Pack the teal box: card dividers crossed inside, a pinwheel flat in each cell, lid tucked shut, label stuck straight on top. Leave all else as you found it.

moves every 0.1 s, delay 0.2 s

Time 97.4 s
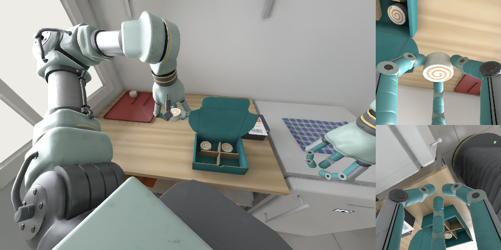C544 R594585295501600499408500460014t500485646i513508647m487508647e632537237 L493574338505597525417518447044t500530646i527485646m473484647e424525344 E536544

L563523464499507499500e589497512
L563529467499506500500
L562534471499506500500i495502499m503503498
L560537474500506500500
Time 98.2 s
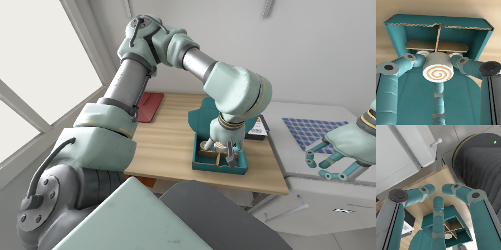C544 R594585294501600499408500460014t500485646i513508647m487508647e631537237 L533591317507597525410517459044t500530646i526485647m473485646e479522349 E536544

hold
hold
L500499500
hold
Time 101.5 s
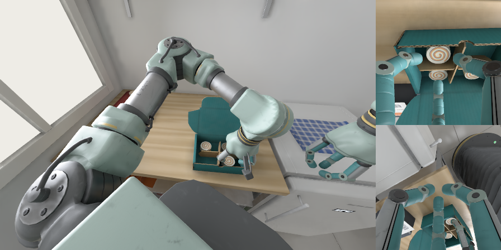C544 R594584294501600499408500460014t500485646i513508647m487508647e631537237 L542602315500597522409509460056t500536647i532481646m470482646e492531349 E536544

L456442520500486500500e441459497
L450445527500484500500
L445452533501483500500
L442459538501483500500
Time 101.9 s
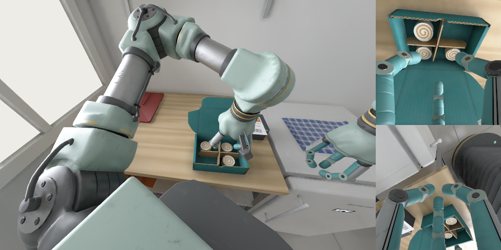C544 R594584294501600499408500460014t500485646i513508647m487508647e631537237 L532584320497597522414509449060t500538647i534481647m467481647e480516347 E536544

L440468542501484500500e424496495
L438475545501484500500e426507495
L437484547501485500500e429517495
L437491549502486501500e433522494
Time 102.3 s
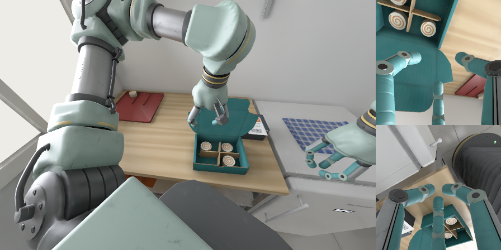C544 R594585295501600499408500460014t500485646i513508647m487508647e631537237 L513571333494597522426510434060t500538647i534481647m467481647e454509345 E536544

L437498550502488501500
L437503551502488501500
L438508551502489501500
L438511551502490501500
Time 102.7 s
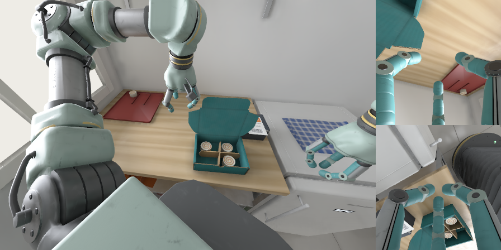C544 R594584295501600499409500460014t500485646i513508647m487508647e631537237 L492568349490597522437511423060t500538647i534481647m467481647e430516343 E536544

L438515550502491501500
L438517550502492501500
L438519549502493501500
L438520548502494501500
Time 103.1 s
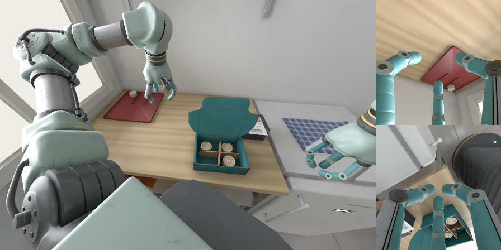C544 R594584295501600499408500460014t500485646i513508646m487508647e632537237 L471572366488597522446512417060t500538647i534481647m467481647e413528339 E536544

L437520546502494501500
L437520545501494500500
L436520544501495500500
L435521543501496501500
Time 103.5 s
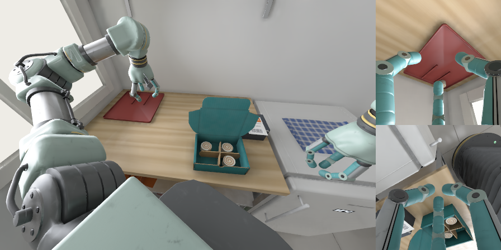C544 R594584295501600499408500460014t500485646i513508647m487508647e632537237 L450579383486597522453513413060t500538647i534481647m467481647e402541335 E536544

L434520541502497501500
L433519540502497501500
L433517538
L435515535502498501500
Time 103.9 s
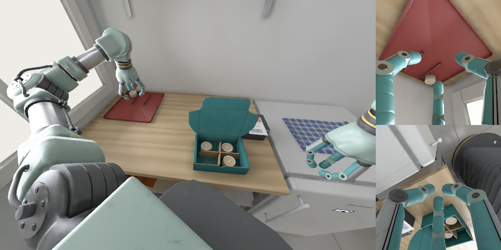C544 R594584294501600499408500460014t500485646i513508647m487508647e632537237 L429587397485597521457513411060t500538647i534481647m467481647e397549331 E536544

L446511528
L460507520
L478503511
hold
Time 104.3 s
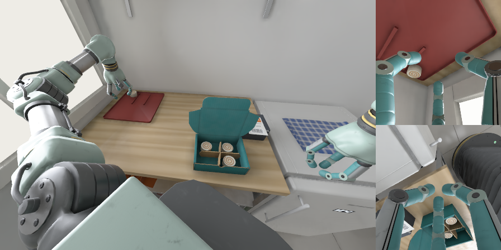C544 R595584294501600499408500460014t500485646i513508647m487508647e632537237 L408592408484596521459513410060t500538647i534481647m467481647e396551330 E536544

L498498500
hold
hold
B500500499
B497503491
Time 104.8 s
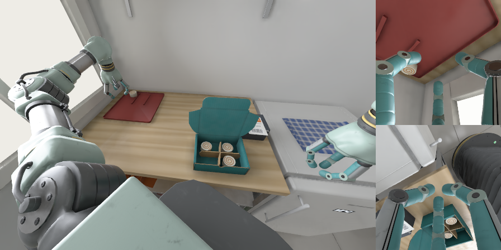C544 R595584294501600499408500460014t500485646i513508647m487508647e632537237 L404593411484596522459514410060t500538647i534481647m467481647e396552330 E536544

B491509476
B484517458
B479522444
B476526434
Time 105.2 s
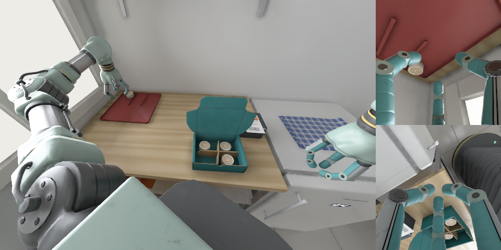C544 R594585294500600498408500460014t500485646i513508646m487508647e631537239 L403593410484596522459514410060t500538647i534481647m467481647e394552328 E536544

L499499499 B475528429
B475529429
B477526435
B480522445
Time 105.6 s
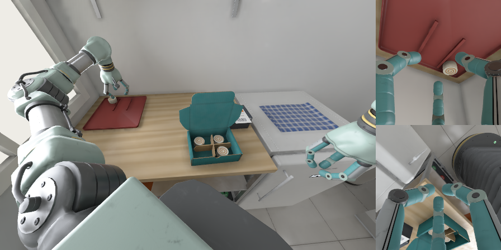C544 R594584295501600499408500460014t500485646i513508646m487508647e634537241 L404593411484596523459514410060t500538647i534481647m467481647e395552328 E536544

B485516459
B491509475
hold
hold
